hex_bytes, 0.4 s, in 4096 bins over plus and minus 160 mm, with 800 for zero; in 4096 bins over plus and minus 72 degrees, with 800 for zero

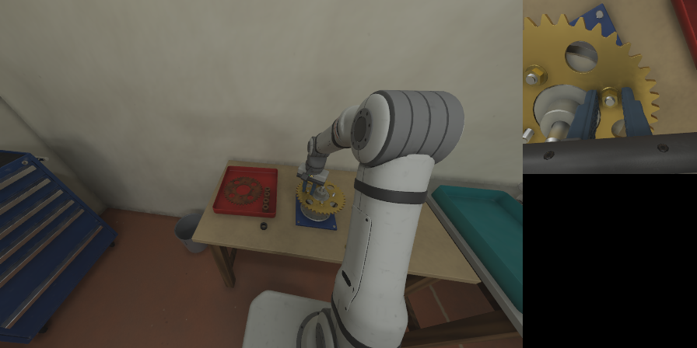R 203 560 514, 0 100 0, -86 0 52, 24. Base. Head 10 42. Camera 703, 0 67 74, 100 0 0

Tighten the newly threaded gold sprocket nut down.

7FF80080480180191EFFD800800800800800
